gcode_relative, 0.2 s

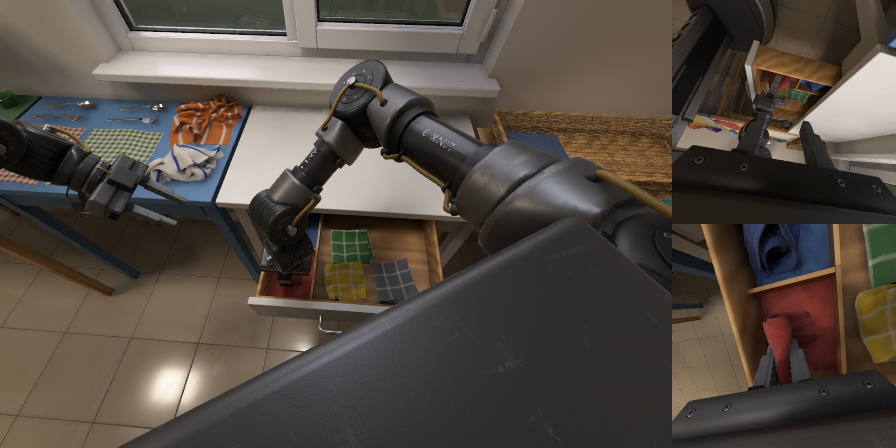R 423 -33 745, 26 11 -96, -45 -87 -22, 16. L 541 123 959, -34 -62 -71, 87 -49 0, 46. Base. Head -26 57. Camera 113 -30 1405, 49 -24 -84, -44 -90 0

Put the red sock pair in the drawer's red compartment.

T1 G91 G1 X1.5 Y3.2 Z-3.8 A1.6 B-0.9 C0.4 S13.7
